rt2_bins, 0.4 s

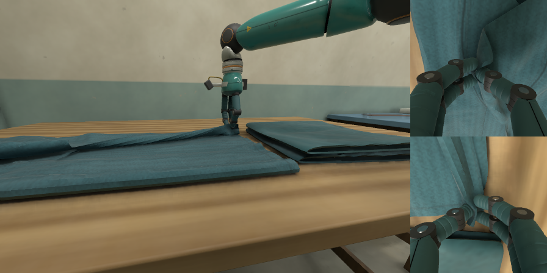R 624 -83 41, 0 -1 -100, 98 18 -1, 0, tips 0 -14 145, 12 2 146, -12 3 146. L 377 377 53, 0 0 -100, 98 18 0, 0, tips 0 5 146, 12 -8 147, -12 -8 147. Base. Head 0 15. Camera 181 0 115, 97 0 -26, 0 -100 0

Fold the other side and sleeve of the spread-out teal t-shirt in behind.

0 130 129 128 128 128 128 255 128 128 128 128 128 128 128 128 128 128 128 128 128 128 128 255 128 128 128 128 128 128 128 128 128 128 128 128 128 128
